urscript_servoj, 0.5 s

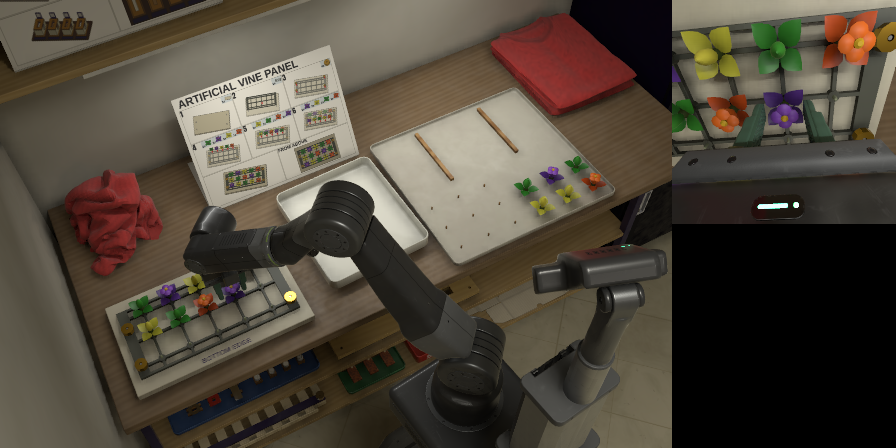R joints -40 43 75 0 62 46, 527 303 68, 0 0 -100, -11 -99 0, 44. Torso joints 411. Base. Camera -438 561 1520, 53 -30 -79, -55 -84 -5
servoj([-0.6921, 0.7430, 1.3055, 0.0020, 1.0902, 0.7998])
rq_move(153)
set_torso([0.411])
set_base([0.000, 0.000, 0.0000])

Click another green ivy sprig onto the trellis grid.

servoj([-0.6737, 0.6603, 1.2906, 0.0019, 1.1876, 0.7816])
set_base([0.000, 0.000, 0.0002])
